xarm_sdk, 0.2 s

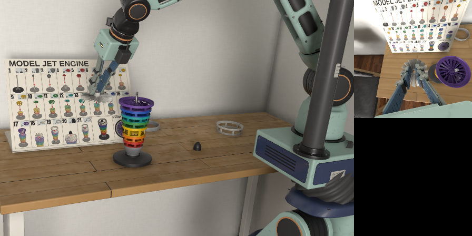R 366 540 1007, 49 15 -86, 28 -96 -1, 17. Base. Camera -768 911 1300, 83 -47 -30, -46 -88 10
arm.set_servo_cartesian([366.2, 539.5, 1007.4, -179.5, -30.6, 15.9])
arm.set_gripper_position(102)
base.move(0.0, 0.0, 0.0)

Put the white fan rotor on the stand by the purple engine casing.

arm.set_servo_cartesian([369.9, 492.8, 1036.0, -180.4, -30.5, 11.1])
arm.set_gripper_position(3)
base.move(-0.1, 0.2, 0.0)
